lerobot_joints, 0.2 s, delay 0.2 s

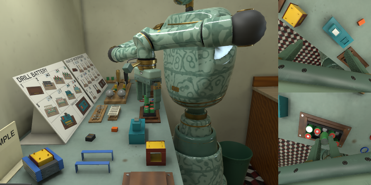R joints 78 14 -86 119 113 -122 145, 327 -1 910, 1 0 -100, -1 -100 0, 21. L joints 101 50 -98 113 121 -101 95, 449 219 960, 0 0 -100, 0 -100 0, 110. Torso joints 312. Base. Camera 789 810 1198, -44 -85 -29, -88 47 -3
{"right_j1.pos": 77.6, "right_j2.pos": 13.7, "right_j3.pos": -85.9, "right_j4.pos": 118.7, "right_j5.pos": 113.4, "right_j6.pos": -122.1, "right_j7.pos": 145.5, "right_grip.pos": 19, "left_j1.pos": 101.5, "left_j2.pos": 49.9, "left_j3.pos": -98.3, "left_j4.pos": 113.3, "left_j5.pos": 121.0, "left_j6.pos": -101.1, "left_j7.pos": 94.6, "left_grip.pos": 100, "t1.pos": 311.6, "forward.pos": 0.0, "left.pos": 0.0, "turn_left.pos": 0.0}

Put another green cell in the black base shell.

{"right_j1.pos": 75.8, "right_j2.pos": 14.0, "right_j3.pos": -86.1, "right_j4.pos": 117.8, "right_j5.pos": 111.7, "right_j6.pos": -121.6, "right_j7.pos": 143.5, "right_grip.pos": 0, "left_j1.pos": 101.5, "left_j2.pos": 49.9, "left_j3.pos": -98.3, "left_j4.pos": 113.3, "left_j5.pos": 121.0, "left_j6.pos": -101.1, "left_j7.pos": 94.6, "left_grip.pos": 100, "t1.pos": 311.6, "forward.pos": 0.1, "left.pos": 0.1, "turn_left.pos": 0.0}
